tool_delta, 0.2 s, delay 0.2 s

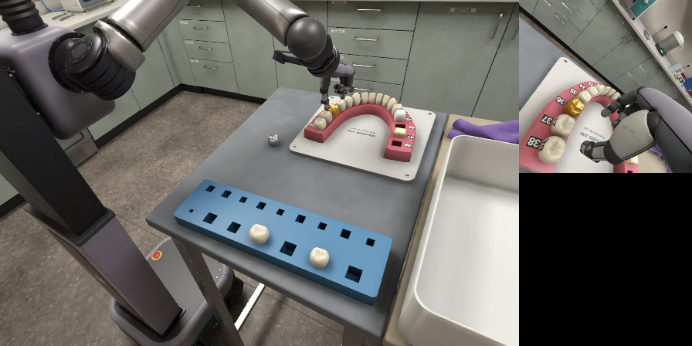R 129 372 636, 2 100 2, 77 -3 64, 27, tips 13 12 104, 13 67 105, 6 36 62, -9 34 55. Base. Camera 477, -9 67 74, 99 13 0

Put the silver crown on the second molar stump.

R547438500501501459500t500500500m500500500r500500500 B500500500
